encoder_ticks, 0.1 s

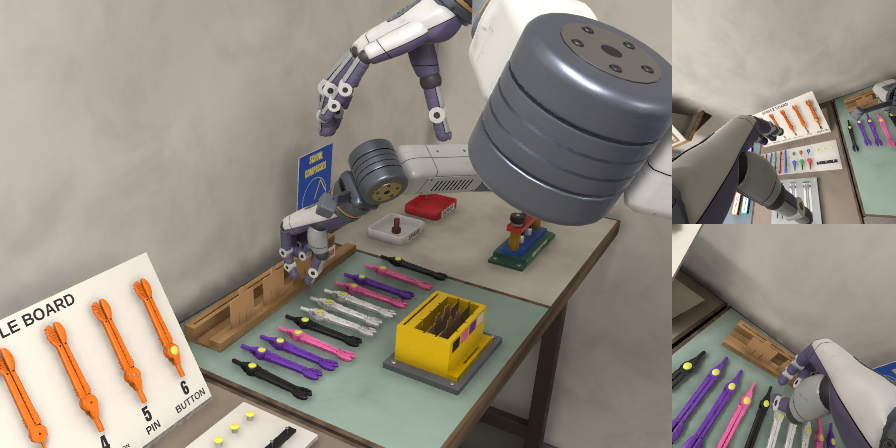R joints 49 35 -55 86 21 -76 64, 668 -243 111, 5 -1 -100, 93 -37 5, 5, tips 15 33 124, 15 61 126, 7 43 74, -10 41 66, -22 39 59. L joints 102 23 -74 106 69 -101 78, 523 20 432, 0 0 -100, -100 0 0, 96, tips 15 12 123, 21 -106 124, 4 -106 125, -13 -107 122, -28 -104 102. Torso joints 760. Base. Camera 444 787 643, 15 -91 -39, -98 -18 4
2608,2441,1428,3025,2291,1183,2773,5,15,33,124,15,61,126,7,43,74,-10,41,66,-22,39,59,3211,2307,1202,3250,2836,899,2933,96,15,12,123,21,-106,124,4,-106,125,-13,-107,122,-28,-104,102,760,0,0,2048

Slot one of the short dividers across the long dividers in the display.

2674,2361,1410,2833,2303,1272,2711,4,15,32,124,15,61,126,6,44,73,-10,40,65,-21,39,59,3210,2308,1202,3250,2836,899,2933,96,15,12,123,21,-106,124,4,-106,125,-13,-107,122,-28,-104,102,760,0,0,2048
